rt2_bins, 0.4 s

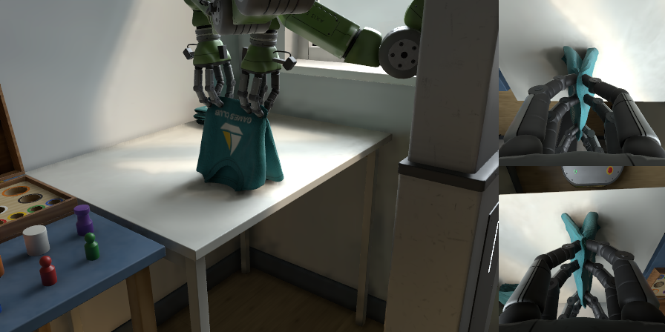R 371 -86 197, 12 0 -99, 0 100 0, 1, tips 18 -5 146, 18 12 147, -18 8 148, -18 -9 148. L 502 -87 198, -12 -1 -99, 0 -100 1, 2, tips 18 5 146, 18 -13 146, -18 -9 147, -18 9 148. Base. Camera -290 725 455, 61 -71 -36, -77 -64 -3

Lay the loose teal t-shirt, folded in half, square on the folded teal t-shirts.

0 128 128 150 128 128 128 255 128 128 128 128 128 128 128 128 128 128 128 128 128 128 150 128 128 128 255 128 128 128 128 128 128 128 128 128 128 128 128 128 128 128
